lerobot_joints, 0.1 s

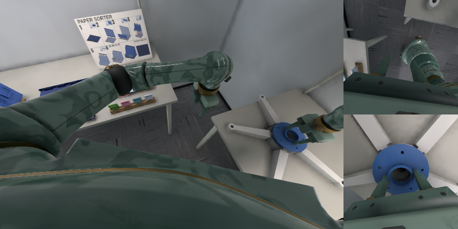R joints 31 72 -44 83 100 -85 106, 390 -534 78, -1 0 -100, -97 -24 1, 66. L joints 69 2 -77 93 110 -128 -113, 389 -57 190, 0 0 -100, -89 -46 0, 54. Torso joints 381. Base. Camera 114 11 618, 45 9 -89, 19 -98 0
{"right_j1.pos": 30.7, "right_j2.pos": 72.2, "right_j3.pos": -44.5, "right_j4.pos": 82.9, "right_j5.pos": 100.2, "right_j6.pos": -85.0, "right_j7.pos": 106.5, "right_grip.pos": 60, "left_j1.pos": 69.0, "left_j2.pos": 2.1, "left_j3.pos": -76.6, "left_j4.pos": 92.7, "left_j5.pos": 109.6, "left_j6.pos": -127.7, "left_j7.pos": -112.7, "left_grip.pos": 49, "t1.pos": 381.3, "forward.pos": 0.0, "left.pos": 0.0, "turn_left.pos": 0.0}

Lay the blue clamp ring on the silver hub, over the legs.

{"right_j1.pos": 30.6, "right_j2.pos": 71.7, "right_j3.pos": -44.6, "right_j4.pos": 82.7, "right_j5.pos": 99.6, "right_j6.pos": -84.6, "right_j7.pos": 106.5, "right_grip.pos": 50, "left_j1.pos": 69.0, "left_j2.pos": 2.2, "left_j3.pos": -76.6, "left_j4.pos": 92.8, "left_j5.pos": 109.6, "left_j6.pos": -127.7, "left_j7.pos": -112.7, "left_grip.pos": 49, "t1.pos": 381.5, "forward.pos": 0.1, "left.pos": 0.1, "turn_left.pos": 0.0}
